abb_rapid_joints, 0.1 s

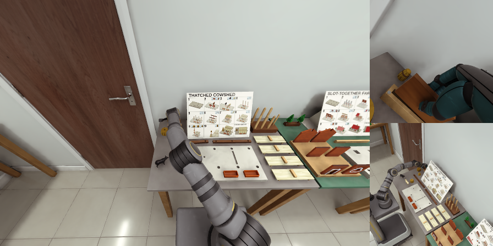R joints -43 64 -43 55 26 28 18, 692 218 68, 17 -1 -99, 99 -3 17, 3, tips 13 31 104, 20 47 105, 5 47 105. Torso joints 483. Base. Camera 24 158 661, 74 -2 -68, -2 -100 0
MoveAbsJ [-42.9,63.6,-43.3,55.1,26.2,28.1,18.0], vmax, fine, tool0;
g_MoveTo 3.0;
Set_thumb [13.1,31.2,104.1];
Set_index [20.0,46.9,105.1];
Set_middle [5.3,46.7,104.8];
Set_torso [482.8];
Set_base [0.0,0.0,0.0];

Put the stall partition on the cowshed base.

MoveAbsJ [-57.4,57.1,-54.8,68.2,24.3,35.3,28.4], vmax, fine, tool0;
g_MoveTo 0.0;
Set_thumb [14.8,46.6,98.3];
Set_index [18.7,40.0,102.3];
Set_middle [4.5,39.5,101.4];
Set_base [-0.1,-0.1,0.0];
